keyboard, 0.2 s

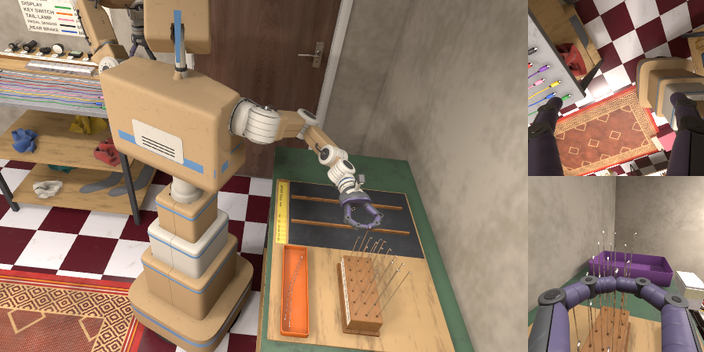R 355 752 628, 17 0 -99, -99 0 -17, 0, tips 0 -7 130, 0 6 131. L -466 786 1531, 0 100 0, 89 0 -47, 126, tips 0 75 146, 0 -74 147. Base. Camera 1030, 6 68 73, 100 -9 0

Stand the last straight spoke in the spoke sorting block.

R> a1 f15
